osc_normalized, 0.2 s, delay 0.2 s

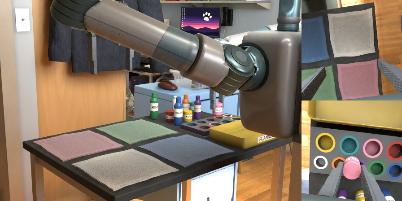R 533 -257 849, 1 -1 -100, 3 100 -1, 41. L 473 340 1074, 0 0 -100, 0 100 0, 128. Base. Camera -639 1108 1274, 75 -63 -22, -64 -77 1

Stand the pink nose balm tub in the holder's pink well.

[-0.055, 0.073, -0.068, 0.000, 0.000, 0.000, 0.43, -0.001, 0.002, 0.000, 0.000, 0.000, 0.000, -1.00, 0.000, 0.000, 0.000]
